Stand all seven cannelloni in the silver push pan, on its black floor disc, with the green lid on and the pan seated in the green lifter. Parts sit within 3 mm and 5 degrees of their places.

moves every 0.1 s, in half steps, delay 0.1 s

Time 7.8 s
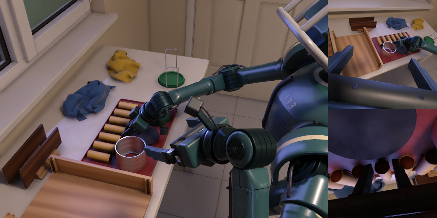C539 R465713477437576517474500403038e564675508 L505624376442550565573496568110e539656295

hold
R500500500500500500482
hold
hold
hold
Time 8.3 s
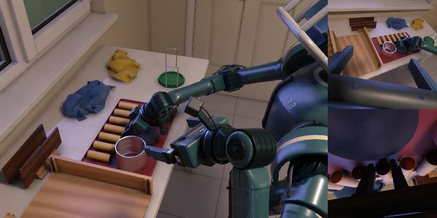C539 R465713477437576517474500403030e564675508 L505624376442550565573496568110e539656295

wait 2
R500488500
R500474500498500500500
R500454502493506503500
R504440501487516505500
R508432502471534510500
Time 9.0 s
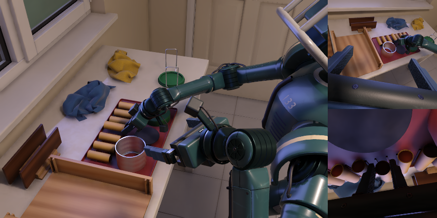C539 R465706477437576516471497404029e563672510 L505624376442550565573496568110e539656295

R510432502456552515500
R513436505443564519500e507502506
R516438503437570520500e509506504
R515438505434572521500e507500507
R514438503434570521500e505504503
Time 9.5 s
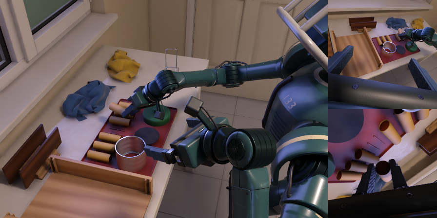C539 R469689478434574514434452442029e565673511 L505624376442550565573496568110e539657295

R513436507432570521500e503496507
R515440505431570518500e502502500
R519448506431570518500e505500505
R520462504429568518500e509508504
R521476506429566516500e515512505
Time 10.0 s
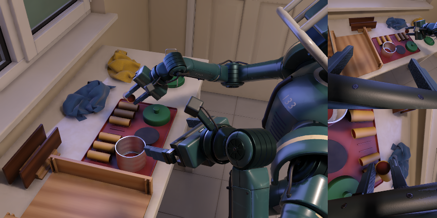C539 R473674479430570511434430527029e566673512 L505624376442550565573496568110e539656295

R523488507427566516500e520522500
R525492507427566516500e524524501
R525496507428566514500e523530497
R525494507430562512500e523524499
R522496504434556511500e522526492
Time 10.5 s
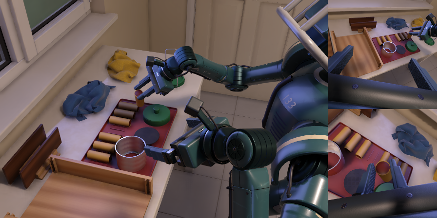C539 R480671481426567507479467592029e572680512 L505624376442550565573496568110e539656295

R517496506449544510500e517516497
R511498504466530505500e511506506
R505498503483514503500e504496509
hold
hold
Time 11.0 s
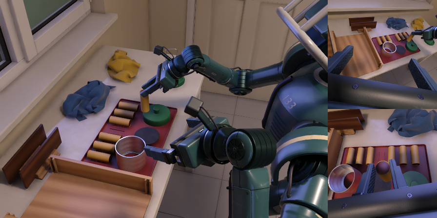C539 R483671483424565506507500600029e575682513 L505624376442550565573496568110e539656295

R498500500500500500500
R498500498
R497500487
R492500470
R483502443e469482490
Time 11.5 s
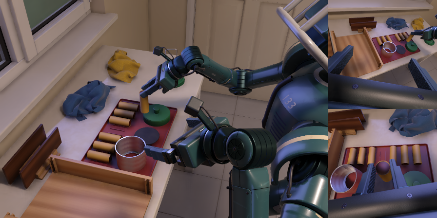C539 R482671480424565505507500600029e573682511 L505624376442550565573496568110e539656295

R477506422e458460497
R473506411e448450493
R472506406500500500500e442450482
R473506405e441454469
R474508407e444452466
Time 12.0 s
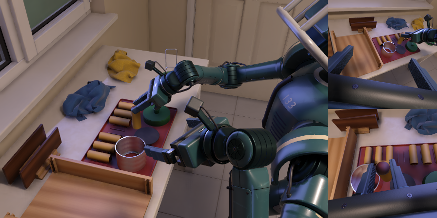C539 R476672459424565506508499600029e562673509 L505624376442550565573496568110e539656295

R479520422e455456470
R485536444e471468480
R492558468e489488492
R497570485500500500500e501498504
R500576498e509512506
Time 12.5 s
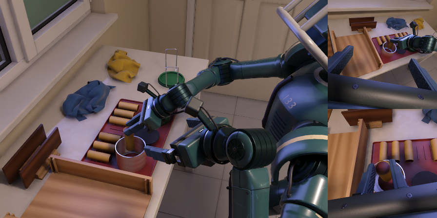C539 R472684443424565506508499600029e553664503 L505624376442550565573496568110e539656295

R502570500
R502556500
R500538500
R500522500
R500512500
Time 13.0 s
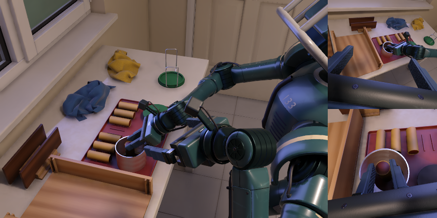C539 R472696443424565506508499600029e555668503 L505624376442550565573496568110e539656295

R502510500
hold
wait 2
R500508500
R500506500501500496500
R500504500
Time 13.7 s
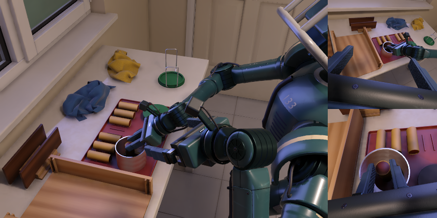C539 R472696443424564506508499600029e556669503 L505624376442550565573496568110e539656295

R500502502500500498510
R500502502498500498509
hold
hold
R502498500
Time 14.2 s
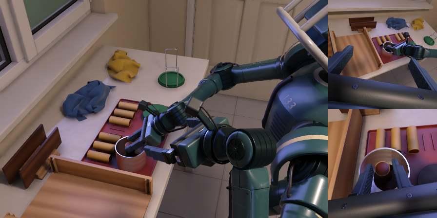C539 R472697443425565506508499600038e556669502 L505624376442550565573496568110e539656295

R505488503
R511476508500502500540
R526470524501510496540
R542472545499516494540
R556482567498524491540
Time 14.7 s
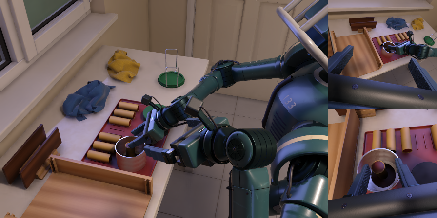C539 R476692447426567510512499599055e556667504 L505624376442550565573496568110e539656295

R565500583496528489540
R563514582496524491533
R558522575497518493500
R542524556499510496500
R526522534500504498500
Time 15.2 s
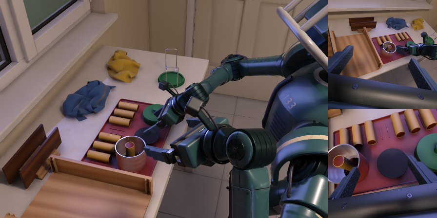C539 R491693467434572521531501595100e567668517 L505624376442550565573496568110e539656295

R511514517
R505506505
hold
hold
R494510501
R487522503
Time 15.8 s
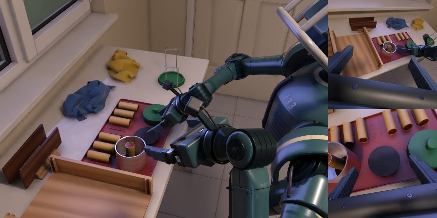C539 R493696470434572521531501595101e571669520 L505624376442550565573496568110e539656295

R478540508
R469550510
R469554510e498510491
R472550508
R480538506500500500500
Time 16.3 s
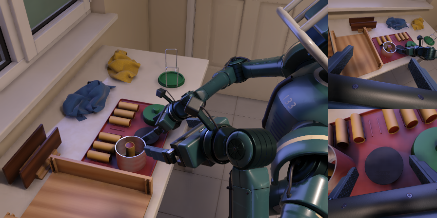C539 R486707472434572522532500595101e571672518 L505624376442550565573496568110e539656295

R489528504
R493516503
R498508502
R500504500
hold
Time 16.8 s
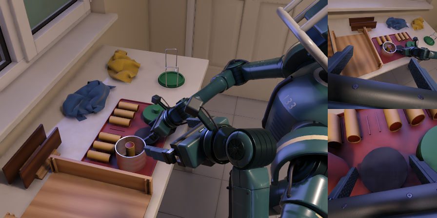C539 R484713472434572522532500595101e571674517 L505624376442550565573496568110e539656295

hold
R500500500500500500481
hold
hold
hold
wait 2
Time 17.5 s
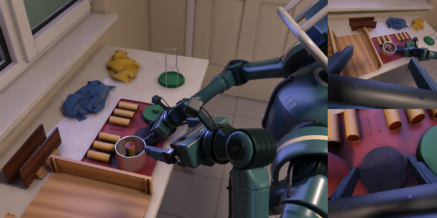C539 R484713472434572521532500595093e571674517 L505624376442550565573496568110e539656295

hold
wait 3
R500490500
R500478500
R498456500
R496440497500498500500
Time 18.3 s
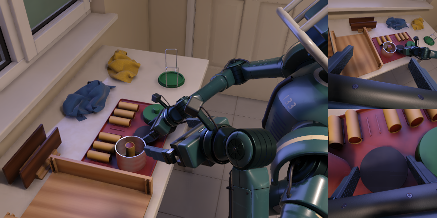C539 R484710472434572521532500595092e571673517 L505624376442550565573496568110e539656295

R495426493500494500500
R495424487500490500500
R489436475500482500500
R483454462500472500500
R483474462500472500500
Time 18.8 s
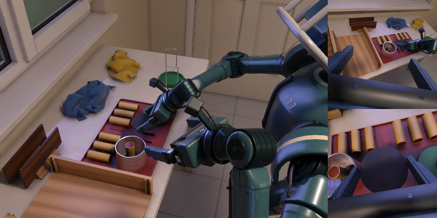C539 R482692467432572513518500598092e566665518 L505624376442550565573496568110e539656295

R488490469498478500500
R493498482498486502500
hold
hold
R496502489
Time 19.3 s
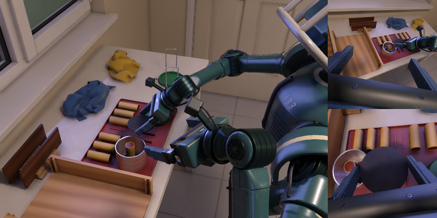C539 R480690463431572505507501600092e566664518 L505624376442550565573496568110e539656295

R491502476e479496481
R483504456
R475504442
R473506433
R474504436
